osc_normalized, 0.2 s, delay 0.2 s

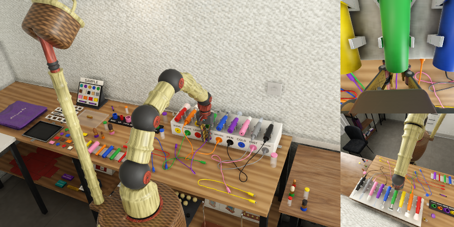R 699 -18 57, -1 0 -100, 3 -100 0, 12. Base. Camera -703 -670 1319, 70 44 -57, 46 -88 -11

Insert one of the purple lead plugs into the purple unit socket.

[-0.009, 0.000, 0.004, 0.000, 0.000, 0.000, 0.66, -0.002, 0.000, 0.000]
